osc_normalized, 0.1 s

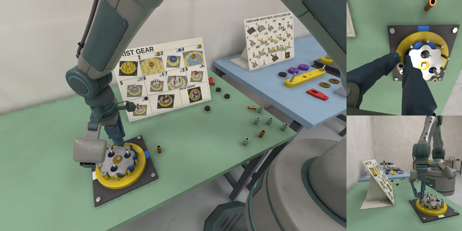R 559 308 69, 0 0 -100, -84 54 0, 14. Camera 175 368 499, 57 -45 -69, -65 -76 -4

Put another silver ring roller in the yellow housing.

[-0.002, -0.001, -0.006, -0.001, 0.004, -0.003, 0.80]
